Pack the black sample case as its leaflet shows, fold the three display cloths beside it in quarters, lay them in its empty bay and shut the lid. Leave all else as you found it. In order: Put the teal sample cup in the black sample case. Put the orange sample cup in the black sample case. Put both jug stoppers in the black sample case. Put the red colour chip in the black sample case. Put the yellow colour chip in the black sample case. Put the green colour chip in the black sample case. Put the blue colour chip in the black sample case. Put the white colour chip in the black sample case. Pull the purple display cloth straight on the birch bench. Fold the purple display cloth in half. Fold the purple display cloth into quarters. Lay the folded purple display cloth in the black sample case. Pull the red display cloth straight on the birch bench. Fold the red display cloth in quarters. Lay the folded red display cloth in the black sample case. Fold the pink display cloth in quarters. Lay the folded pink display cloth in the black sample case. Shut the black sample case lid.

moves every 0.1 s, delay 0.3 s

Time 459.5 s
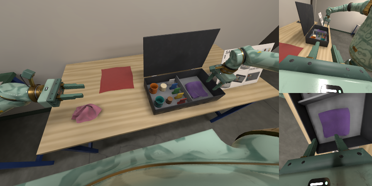C555 R618617348498600502479497598058e630538279 L441581310596517521521500402040e367555231 E486555

R499498500
hold
hold
R500500500 L500501501500501501540
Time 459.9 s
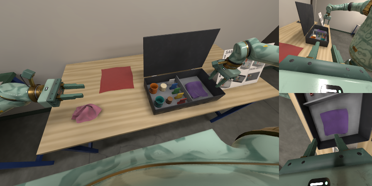C555 R618612347500600500479500598058e630538279 L441581310596517521521500402040e367555231 E486555

L501502503501502503540
L503505505501503505540
L503507507501505507520
L504509511502507509500
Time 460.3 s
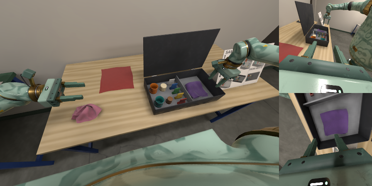C555 R618612348500600500479500598058e630538279 L441582310596519519520501402080e367555232 E486555

L505511514503508511500
L506514515504509513500
L506515516504510514500
L506515517504511515500
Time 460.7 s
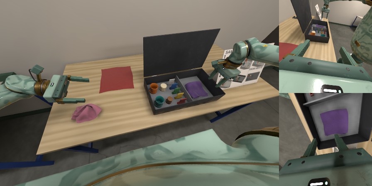C555 R618612347500600500479500598058e630538279 L443586315595530511510506401100e369555241 E486555

L506514518504511515500
L506514518504511515500
L505515517504510515500
L505515518504510515500
